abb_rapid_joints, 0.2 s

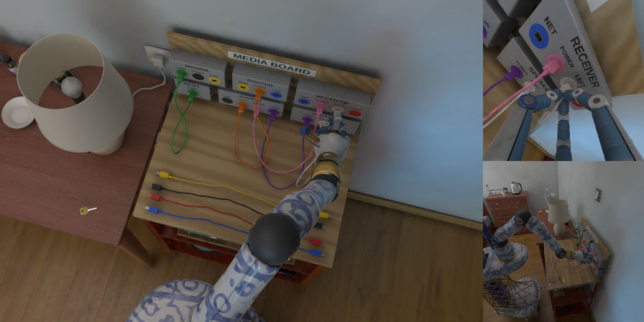R joints 33 45 0 100 -41 -36 84, 691 -288 951, 90 -12 -41, 9 -89 46, 4, tips 0 -10 146, 7 4 145, -10 6 146. Torso joints 523. Base. Camera 92 -105 2248, 33 4 -94, 12 -99 0
MoveAbsJ [32.9,44.8,0.4,99.9,-41.3,-35.6,84.5], vmax, fine, tool0;
g_MoveTo 4.0;
Set_thumb [0.0,-10.1,146.5];
Set_index [7.2,4.2,145.1];
Set_middle [-9.9,5.9,146.0];
Set_torso [523.2];
Set_base [0.0,0.0,0.0];

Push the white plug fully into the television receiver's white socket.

MoveAbsJ [32.7,45.7,0.8,97.7,-41.7,-34.4,85.3], vmax, fine, tool0;
g_MoveTo 0.0;
Set_thumb [0.0,-4.0,143.9];
Set_index [2.7,1.7,142.6];
Set_middle [-3.4,1.8,142.7];
Set_base [-0.2,0.0,0.0];
